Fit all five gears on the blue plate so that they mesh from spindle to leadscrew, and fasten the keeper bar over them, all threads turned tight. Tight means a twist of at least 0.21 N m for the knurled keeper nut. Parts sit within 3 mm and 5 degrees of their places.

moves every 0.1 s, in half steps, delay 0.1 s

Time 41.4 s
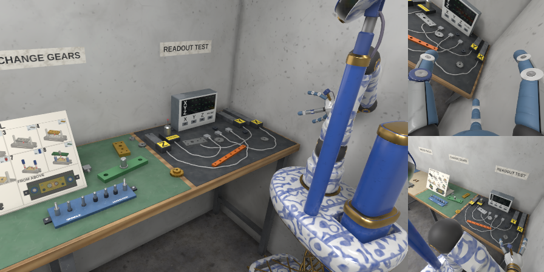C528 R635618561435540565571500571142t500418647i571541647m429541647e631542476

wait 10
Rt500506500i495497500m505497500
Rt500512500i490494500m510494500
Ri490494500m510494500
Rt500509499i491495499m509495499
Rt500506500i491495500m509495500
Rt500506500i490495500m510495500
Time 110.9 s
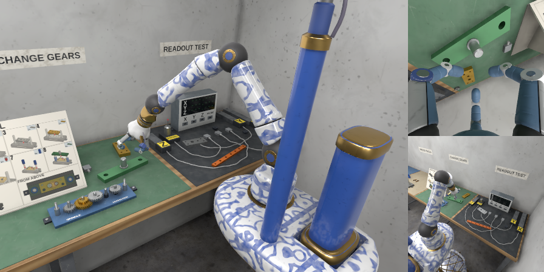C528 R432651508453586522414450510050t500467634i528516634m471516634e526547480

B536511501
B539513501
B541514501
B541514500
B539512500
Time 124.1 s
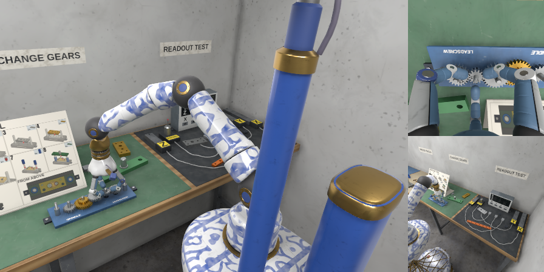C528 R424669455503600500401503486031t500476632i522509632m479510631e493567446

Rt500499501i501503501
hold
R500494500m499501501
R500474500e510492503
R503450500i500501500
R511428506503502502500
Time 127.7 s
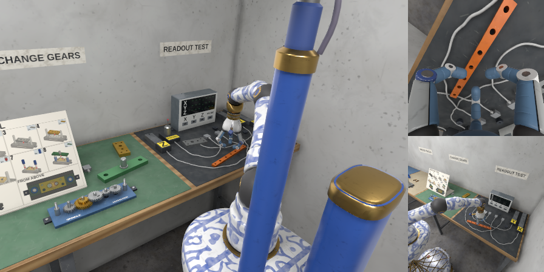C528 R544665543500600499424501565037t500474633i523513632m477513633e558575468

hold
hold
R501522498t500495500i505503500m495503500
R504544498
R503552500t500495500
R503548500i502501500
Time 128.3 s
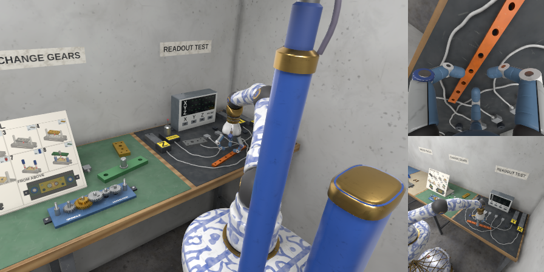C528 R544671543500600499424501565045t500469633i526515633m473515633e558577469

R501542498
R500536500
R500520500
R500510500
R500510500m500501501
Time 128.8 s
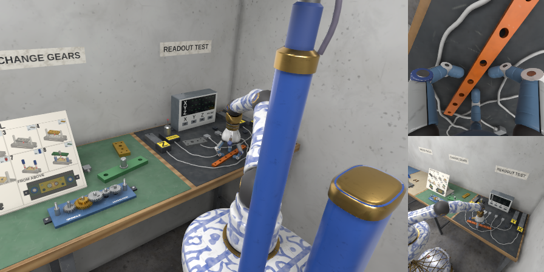C528 R545678543500600499424501565048t500468632i528516632m472515632e558582470

Ri500500501
Rt500502501i498499501m502499501
Rt500505501i496498501m504498501
hold
Rt500503501m504498501
Rt500505501i497498501m504498501
Ri497498501
Ri497498501m504498501
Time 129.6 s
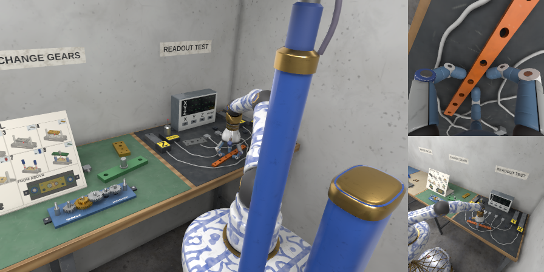C528 R545678543500600499424501565038t500473632i524514632m477513632e558582470

Rt500497501i497498501m504498501
Ri496498501
Rm504498501
R500510497499500502500i496498501m504498501
Ri496498501
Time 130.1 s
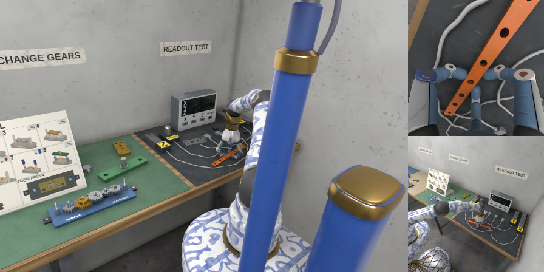C528 R544678543500600500424501565030t500474632i519511632m481511632e558582470

Rm504498501
Ri501501501
R501510498m504498501
Rm504498501
Rm503497501
Rm503497501
Rm503497501
Rt500502501i500500501m499499501
Rt500510497i490494494m509494493
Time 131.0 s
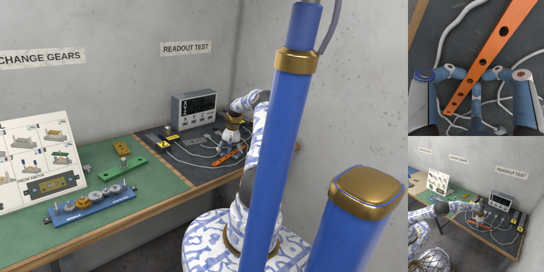C528 R545678543500600499424500565025t500473632i517510632m488508632e558582470

Rt500518492i480489485m518488484
Rt500522487i476486478m524484476
Ri482486483m519483479
Rt500523488i485485486m516482482
R497502500i483486483m517483481e507502498
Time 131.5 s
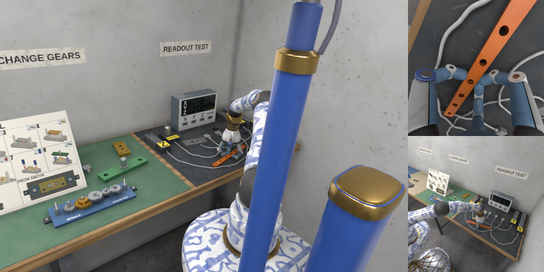C528 R545679543500600499424501565015t500476631i508509628m495509629e558582470

R497484500m518483479e508494496
R496460499
R495430496503500502500t500522485i483485480
R487416487505502504500
R459424471510502510500
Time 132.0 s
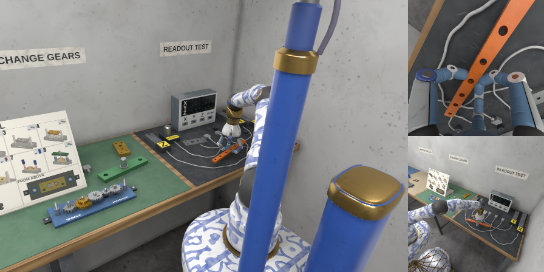C528 R544669542499600500424499565015t500476632i508510629m496509630e559578468

R430440450516502518500
R409454434520504523500
R403464426521506524500
R398472425521506524500e501432437
R396474426518504522500
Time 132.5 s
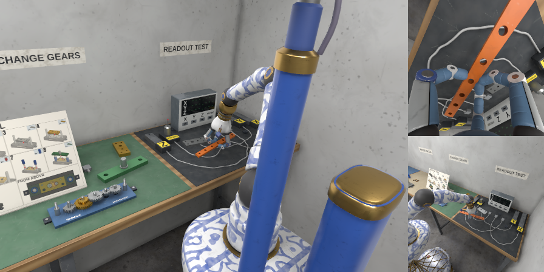C528 R523656529483597517429476566015t500476632i508510629m496510630e560555454

R394478424515504520500
R393484426512504517500m518482477
R393490426509504512500
R392492428505504509500
R392494428504504508500
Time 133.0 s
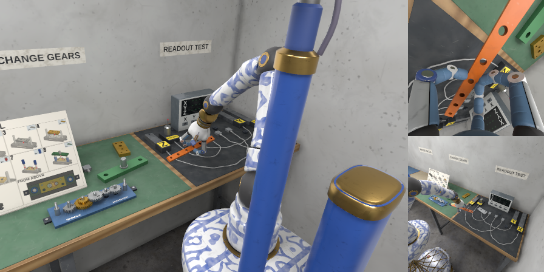C528 R495651510471591530436458565015t500476632i508509629m496509630e551542441

R393496426503504505500
R393498426503504502500
R392498428502504501500
R392498428499504502500
R390496426496504499500
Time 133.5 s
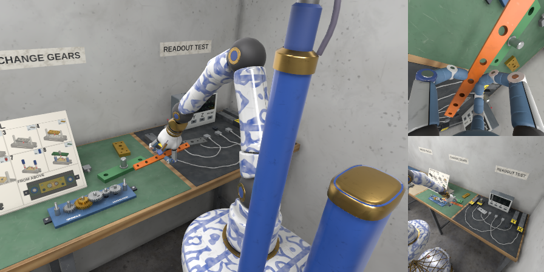C528 R467650491470589534440455566015t500476632i508509629m496509630e529536430

R390496426494504495500
R390494426491504493500
R390494426486504492500
R389492428481504488500e440530509
R390492429476504481500e434544522
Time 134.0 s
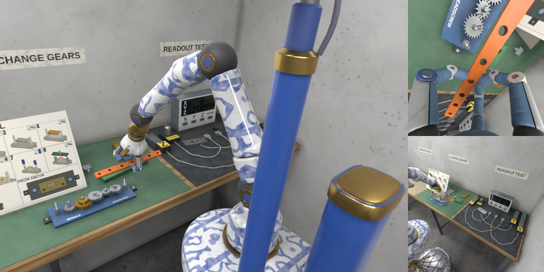C528 R439650472477593527441464572015t500476632i508509629m496509630e510539423

R391490432472504478500
R394490434472504478500
R401490438472502478500t500521487m517482476
R426492452478502483500
R449494468485502490500
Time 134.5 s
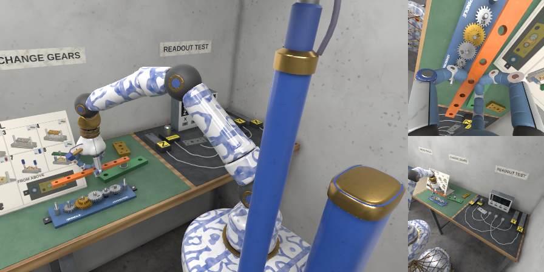C528 R412648455497600504439495579014t500477631i508510630m496510630e490555428

R476496486492502497500
R492498497
R499498502500500500500
Rm518481475
hold
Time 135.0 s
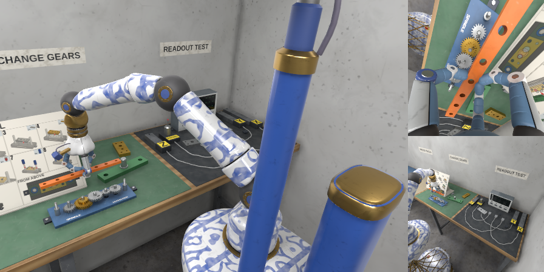C528 R407647452500600500440501580014t500477631i508510630m496509630e483563428

R502498501
hold
hold
hold
R512516497500502503500
R526536493502504504500
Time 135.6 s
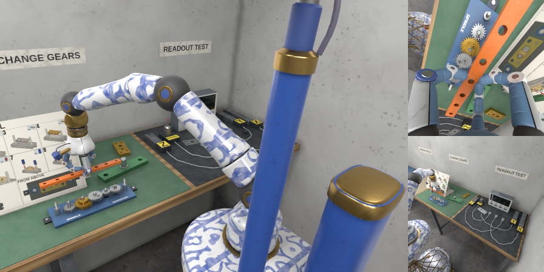C528 R408648452500600500440500580014t500477631i508509630m496509630e483563428

R535546492503504505500
R532546492503504505500
R519542495
R508536499502502501500t500521488m518481473
R501530498
